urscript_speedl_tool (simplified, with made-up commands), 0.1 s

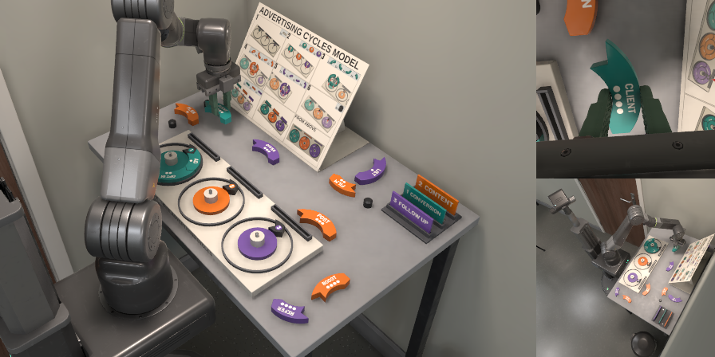R -132 968 1326, 0 100 0, 78 0 63, 30. Base. Camera 1040, 0 68 73, 100 0 0

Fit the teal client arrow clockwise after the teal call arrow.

speedl(in_tool([0.034, -0.248, 0.001, 0.01, 0.00, -1.40]), a=5)
rq_move(255)
set_base([0.000, 0.000, 0.00])
